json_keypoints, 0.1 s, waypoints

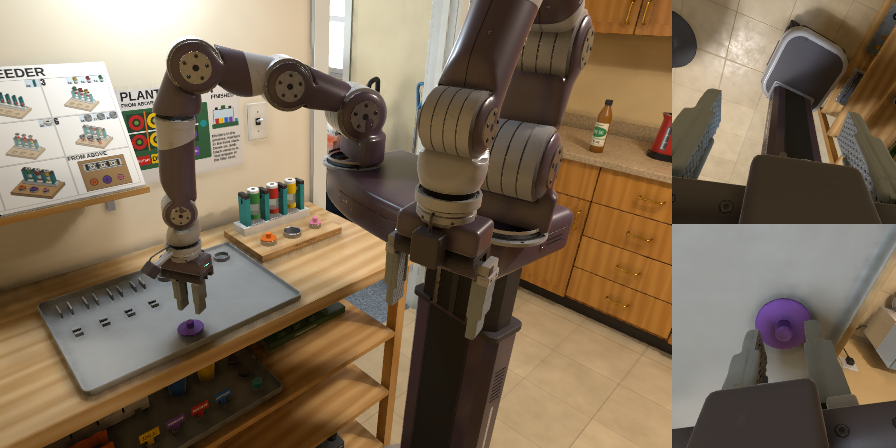R 406 -290 948, -1 0 -100, -60 80 0, 32. L 280 255 1213, -1 0 -100, 29 -96 0, 94. Base. Camera 651 559 1538, -54 -73 -42, -81 58 3
{"right": {"points": [406.9, -289.8, 1067.7, 422.0, -310.9, 947.7, 390.5, -269.0, 947.8]}, "left": {"points": [280.5, 255.3, 1333.2, 296.4, 201.0, 1213.0, 263.1, 310.0, 1213.4]}, "base": [0.0, 0.0, 0.000]}

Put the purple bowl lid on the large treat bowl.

{"right": {"points": [416.9, -282.8, 1068.7, 432.1, -304.8, 948.8, 400.6, -262.9, 948.6]}, "left": {"points": [280.4, 255.7, 1334.0, 296.3, 201.1, 1214.0, 262.9, 310.1, 1214.1]}, "base": [0.3, 0.0, 0.000]}
